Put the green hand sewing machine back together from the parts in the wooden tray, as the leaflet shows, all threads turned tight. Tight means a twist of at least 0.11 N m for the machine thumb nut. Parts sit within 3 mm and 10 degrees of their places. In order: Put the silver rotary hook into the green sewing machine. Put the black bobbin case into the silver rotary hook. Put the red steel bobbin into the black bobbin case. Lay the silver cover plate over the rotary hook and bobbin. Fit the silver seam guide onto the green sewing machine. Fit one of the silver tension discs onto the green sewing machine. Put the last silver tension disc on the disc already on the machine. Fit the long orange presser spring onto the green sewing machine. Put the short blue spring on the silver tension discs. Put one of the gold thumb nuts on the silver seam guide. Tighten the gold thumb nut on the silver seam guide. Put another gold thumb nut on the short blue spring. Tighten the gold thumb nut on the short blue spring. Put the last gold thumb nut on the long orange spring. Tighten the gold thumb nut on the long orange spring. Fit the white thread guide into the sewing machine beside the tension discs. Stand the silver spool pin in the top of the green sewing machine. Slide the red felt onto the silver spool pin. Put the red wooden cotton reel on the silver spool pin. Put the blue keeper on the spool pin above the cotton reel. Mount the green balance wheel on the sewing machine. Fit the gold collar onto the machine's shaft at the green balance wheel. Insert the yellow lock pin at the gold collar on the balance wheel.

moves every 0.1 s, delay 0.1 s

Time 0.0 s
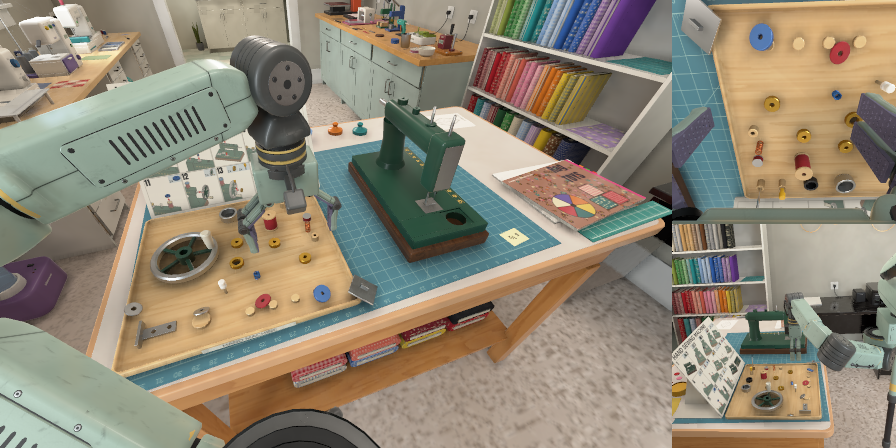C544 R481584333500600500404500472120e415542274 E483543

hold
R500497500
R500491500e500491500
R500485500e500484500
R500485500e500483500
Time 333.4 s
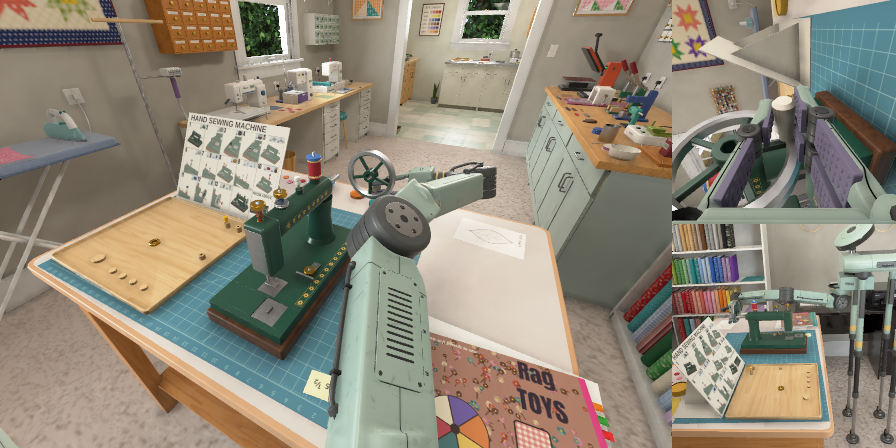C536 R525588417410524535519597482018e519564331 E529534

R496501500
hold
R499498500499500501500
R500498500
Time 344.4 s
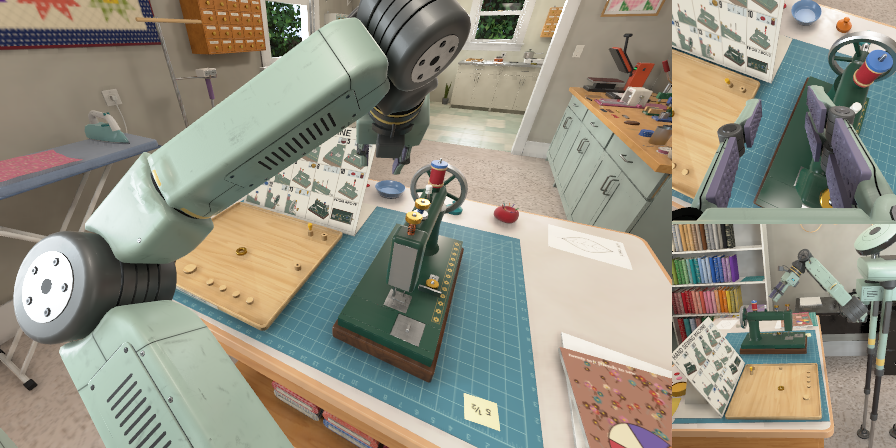C536 R513546364505574567600500492042e439551295 E529534

R453519519489495500500
R455522518489496500500
R455523518490496500500e492500488
R455524518490495500500e494497489
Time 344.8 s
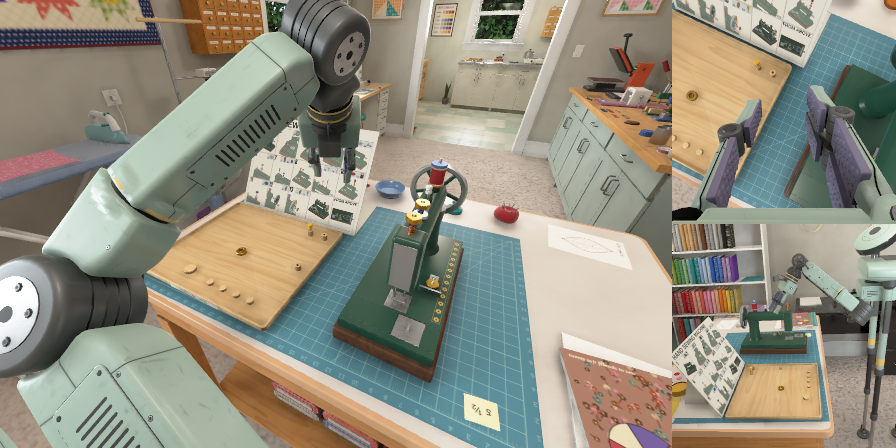C536 R493555373502585553600500498042e435554291 E529534

R454525516489495500500
R456528516489496500500
R458529516489496500500
R459531515489496500500e502502504
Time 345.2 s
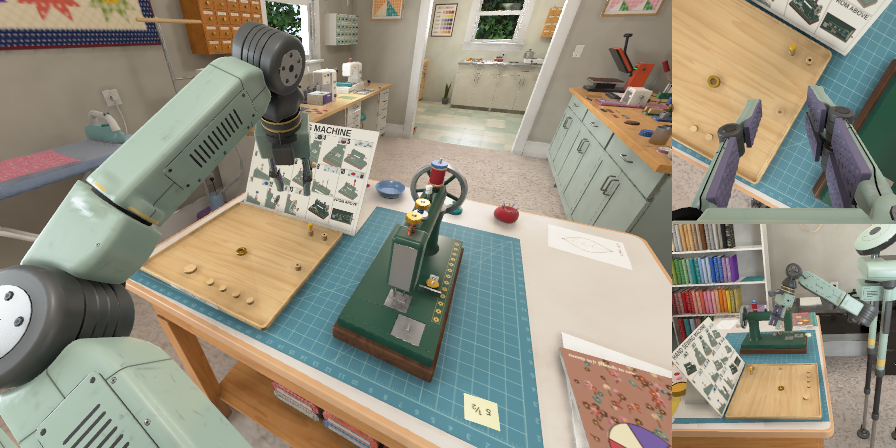C536 R473566381499592538600499505042e434557291 E529534

R460533515489496500500e504497505
R462532514490496500500
R462534514490496499500
R464537513490496499500
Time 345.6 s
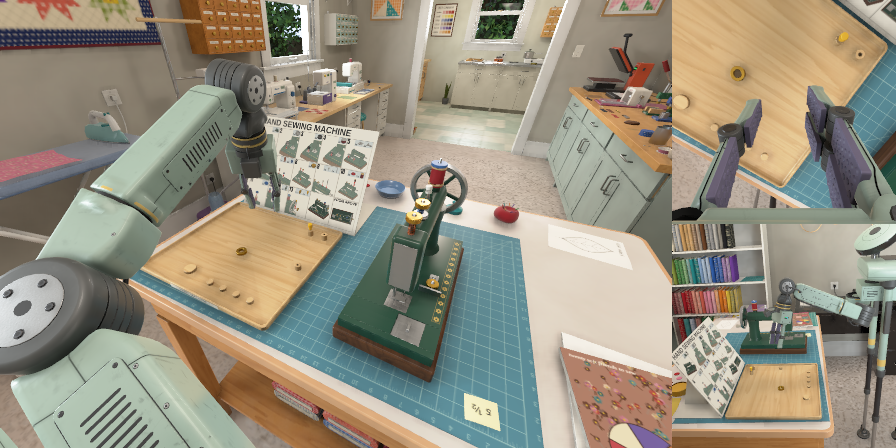C536 R455581388498598521599500511042e436558295 E529534

R467539512490496499500
R470541510490496499500
R475541509491497499500
R482534506494498500500
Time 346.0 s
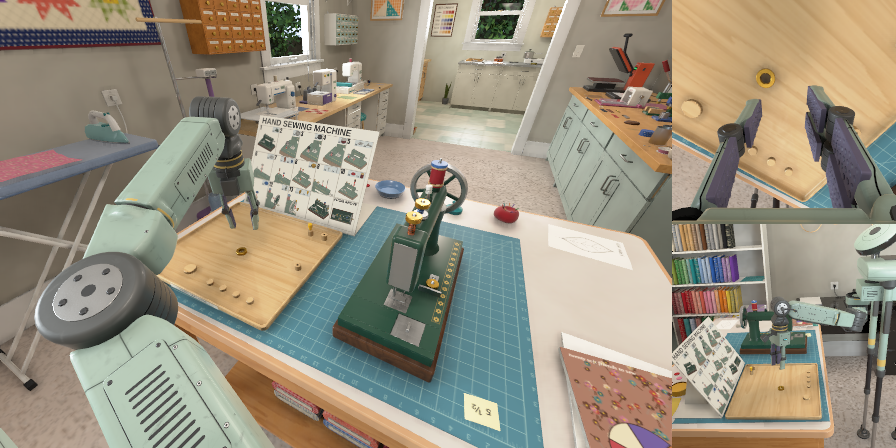C536 R441599392500600505599499516042e441565304 E529534

R489524504496499501500
R496511502
hold
R500500500500500500500
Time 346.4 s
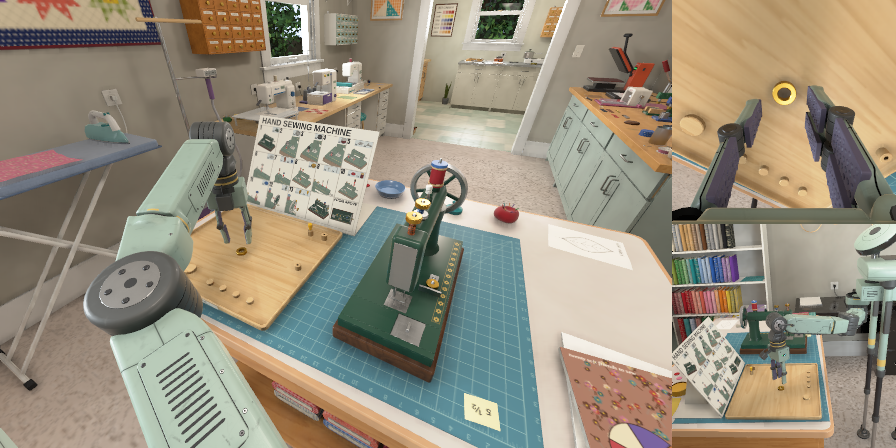C536 R437607394500600500598500518042e443567306 E529534

hold
hold
hold
hold
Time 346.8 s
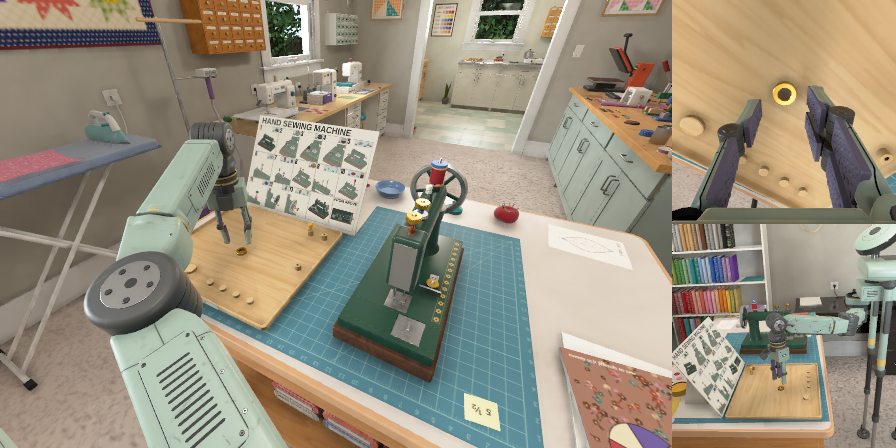C536 R437607394500600500598500518042e443567306 E529534

R501512501
R501524501
R500525501
R500517500
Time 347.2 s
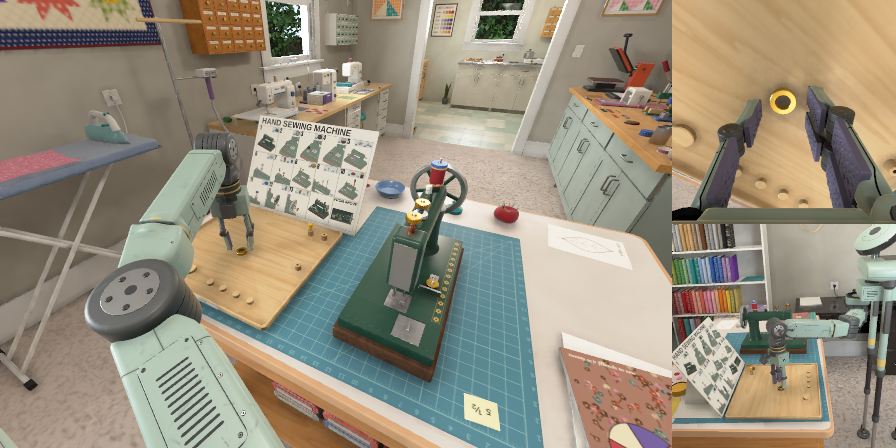C536 R437615394500600500598500518042e442571306 E529534

R500509500
hold
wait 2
R499500500500500500478
hold
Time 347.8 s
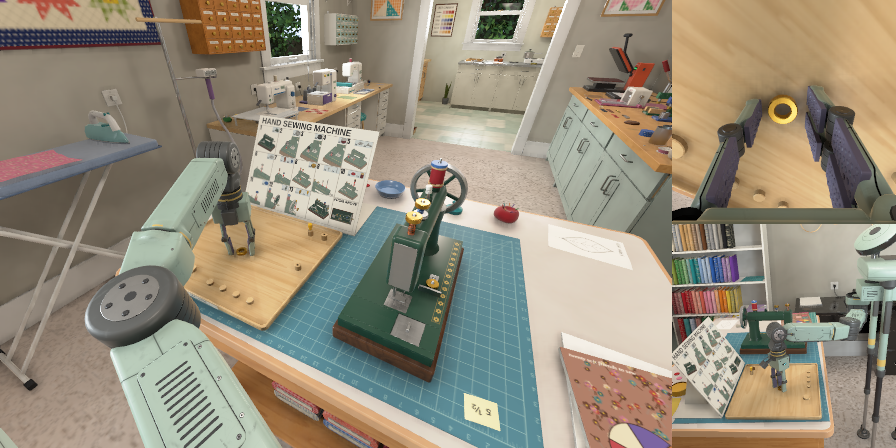C536 R437617394500600500598500518042e441572306 E529534

R500500500
hold
hold
hold
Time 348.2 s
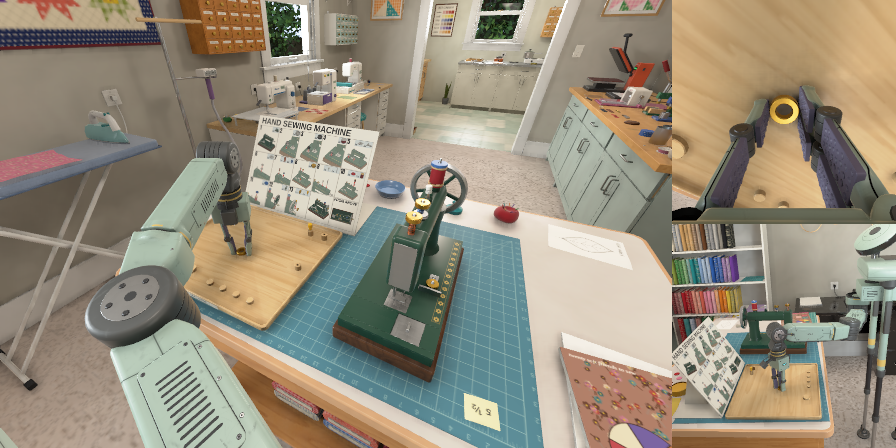C536 R437617394500600500598500518027e441572306 E529534

hold
R500500500500500500492
hold
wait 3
R503485498501501500500
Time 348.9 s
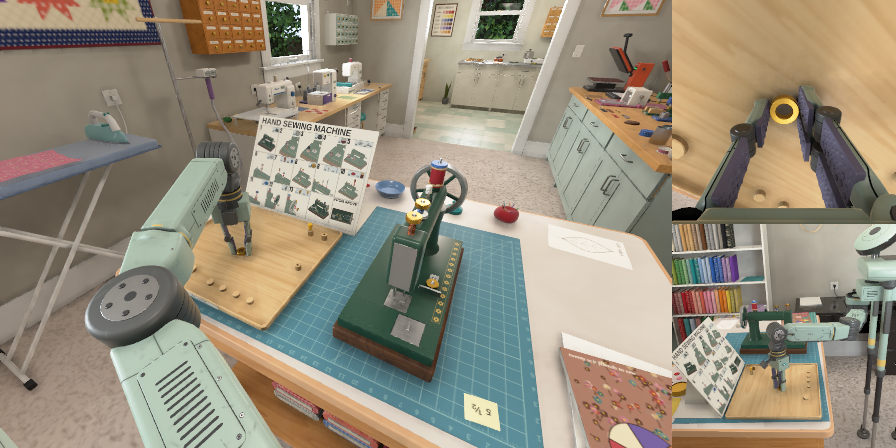C536 R437617394500600500598500518026e441572306 E529534

R508469496502503500500
R516459492503507500500
R524456489503510499500
R528457487503512499500e495475484
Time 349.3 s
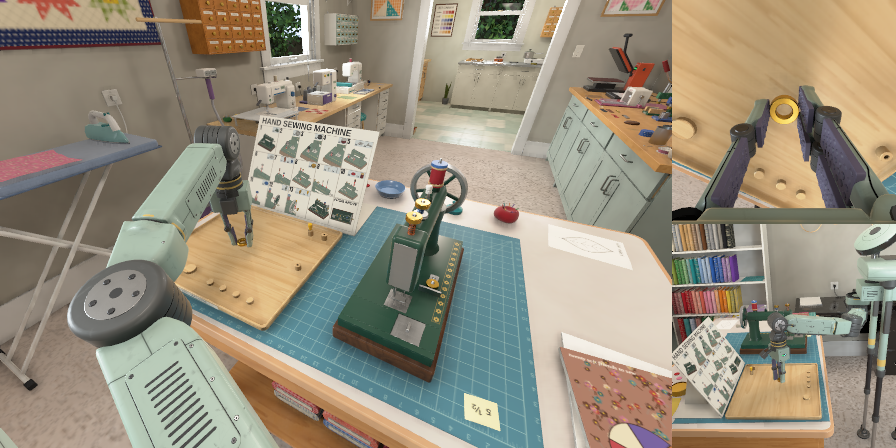C536 R442604392500600504599500510026e439565302 E529534

R532459485504514499500e495474484
R534461483504515499500
R535463483504515499500
R536465483504516499500
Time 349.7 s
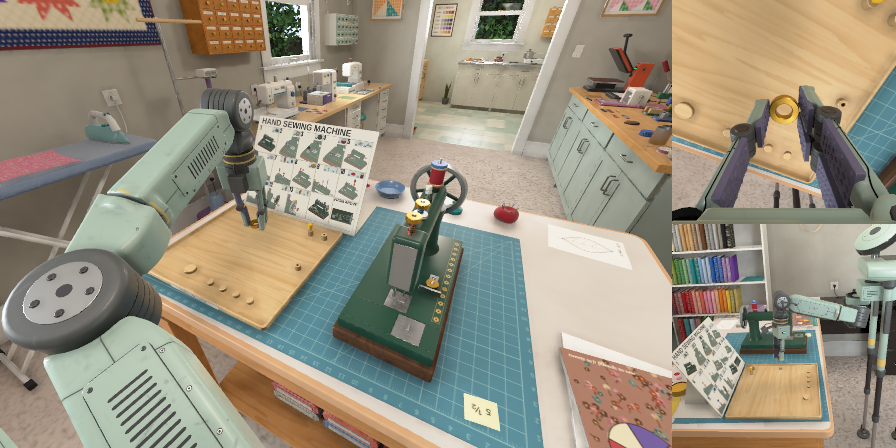C536 R456586385502599510599499489026e437555295 E529534

R537466482504518499500
R538467481504518499500
R538470481503518500500
R536473482503518500500
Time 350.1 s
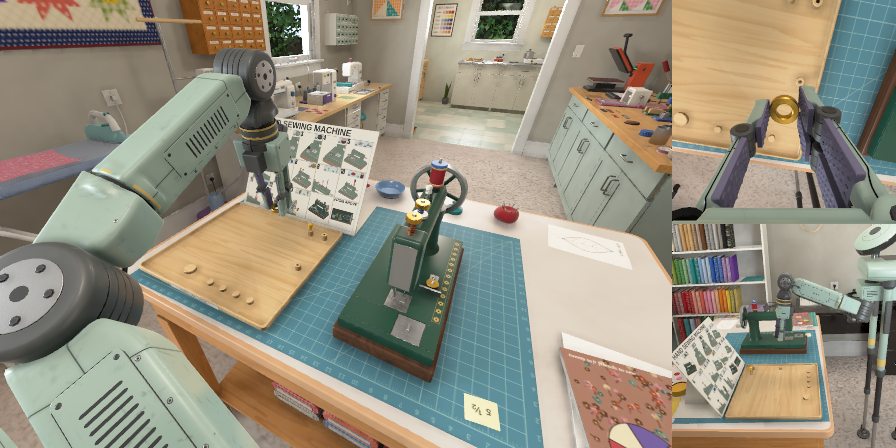C536 R472571376505599516593501464026e437550292 E529534

R536474482503518500500
R537475480503518500500
R537478481502518500500
R537480480502518500500
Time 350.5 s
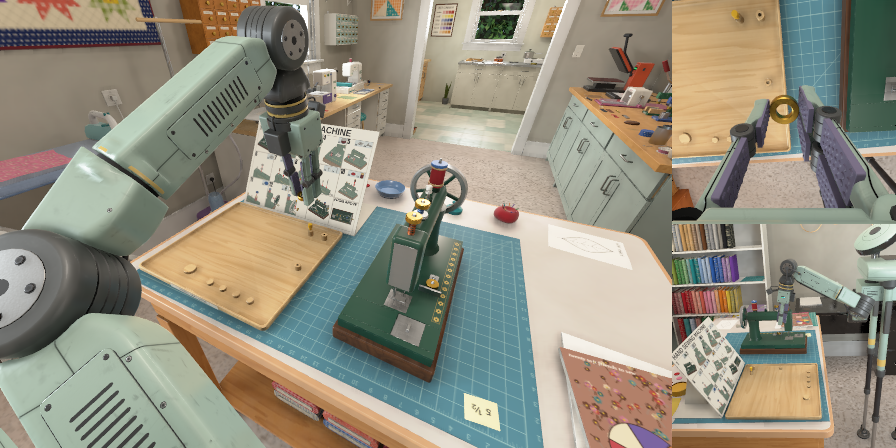C536 R488560368509598519580504440026e440546292 E529534

R537482479501518501500e509496509
R538484478501518501500e510500513
R540487477501519501500e512499514
R541491476500518502500
